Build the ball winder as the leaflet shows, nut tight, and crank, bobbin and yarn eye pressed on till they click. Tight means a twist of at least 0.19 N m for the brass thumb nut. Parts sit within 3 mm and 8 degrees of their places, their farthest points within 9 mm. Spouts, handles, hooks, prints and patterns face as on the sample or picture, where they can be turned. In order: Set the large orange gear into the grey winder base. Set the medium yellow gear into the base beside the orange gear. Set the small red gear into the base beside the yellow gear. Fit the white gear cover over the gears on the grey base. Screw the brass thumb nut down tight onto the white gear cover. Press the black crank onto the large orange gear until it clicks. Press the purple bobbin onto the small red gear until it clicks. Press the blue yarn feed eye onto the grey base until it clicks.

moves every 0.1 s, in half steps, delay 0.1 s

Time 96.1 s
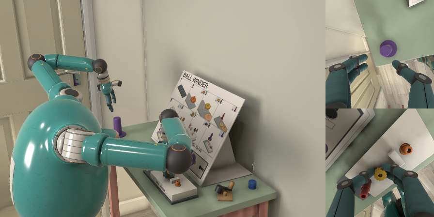C519 R503689599501600499470499404021t500479645i512513646m488521647e508637526 L430661730515595527504527404055t500537645i512465647m488464647e347598712

Rt500497500i500512500
Ri500508500m500500499
Ri500502500
R500500500
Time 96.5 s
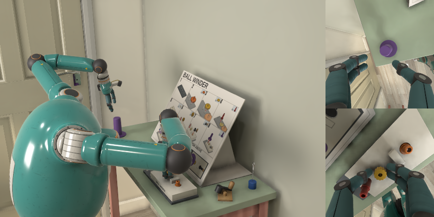C519 R502689599501600499471499404032t500475645i512524646m488524646e508637526 L430660730515595527504527404055t500537645i512465647m488464647e347598712

R492500503500498500500
R488500504
R492500503
hold
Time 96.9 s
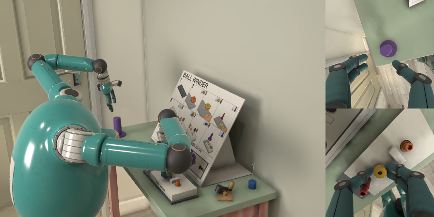C519 R501689600501600499471499404032t500475645i512524646m488524646e508637527 L430660730515595527504527404055t500537645i512465647m488464647e347598712

hold
Rt500504500i500496500m500496500
hold
Rt500504500m500496500
Rt500504500i500496500m500496500
